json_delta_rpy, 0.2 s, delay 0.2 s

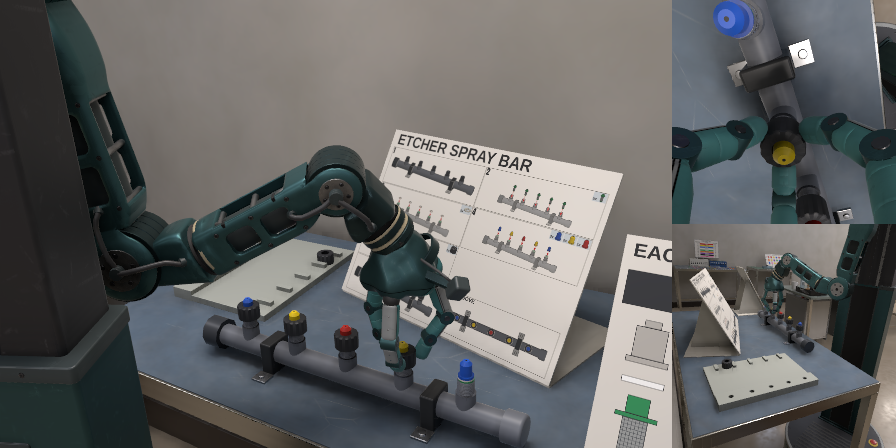R 118 -371 93, 0 0 -100, -28 96 0, 28, tips 0 -22 152, 18 11 153, -20 11 152. Base. Camera -610 -416 556, 92 15 -37, 14 -99 -6

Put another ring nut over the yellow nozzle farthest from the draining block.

{"arm": {"position": {"x": 1.3, "y": 0.7, "z": 13.7}, "rotation": {"roll": -0.4, "pitch": -0.7, "yaw": 0.2}, "grip": 0.21}}
